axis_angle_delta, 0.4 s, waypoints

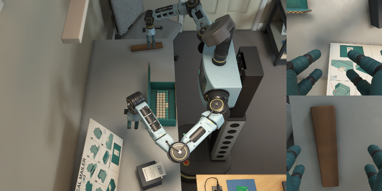R 401 -562 890, 0 1 -100, -9 100 1, 107, tips 19 -61 131, 19 61 131, -19 61 131, -19 -61 132. L 488 203 1071, 14 -1 -99, 1 100 -1, 41, tips 18 29 131, 19 -29 131, -19 -29 131, -19 29 131. Base. Camera 355 916 2409, 5 -55 -83, -100 -2 -5

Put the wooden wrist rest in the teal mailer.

right position: 1.2 -1.9 -0.1; rotation: -0.26 -0.17 0.95 3.0; gripper: 10.7; thumb: 0.0 -0.1 0.0; middle: 0.0 0.0 0.0; ring: 0.0 0.0 0.0
left position: -0.1 0.0 0.0; rotation: -0.23 0.97 -0.06 0.1; gripper: 4.1; thumb: 0.0 -0.1 0.0; index: 0.0 0.0 0.0; middle: 0.0 0.0 0.0; ring: 0.0 0.0 0.0
base: 0.0 0.0 0.0
